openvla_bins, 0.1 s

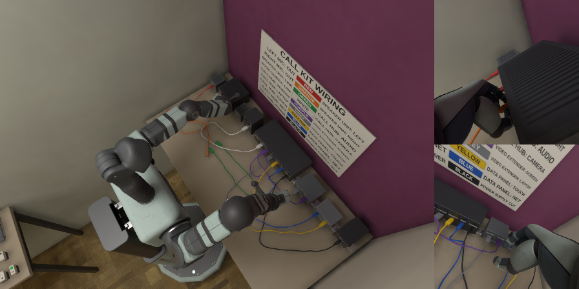R 259 217 1202, 5 20 98, 96 -27 1, 12, tips 12 22 104, 12 57 105, 6 37 62, -8 34 55. L 35 -245 1628, 33 18 93, 66 65 -36, 0, tips 11 -29 89, 16 -46 92, 6 -38 53, -9 -37 47. Base. Camera 1411, -9 -42 -91

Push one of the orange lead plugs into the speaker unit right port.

128 128 128 128 128 128 40 128 128 128 128 128 128 128 128 128 128 128 128 129 128 127 128 128 128 0 128 128 128 128 128 128 128 128 128 128 128 128 128 128 128
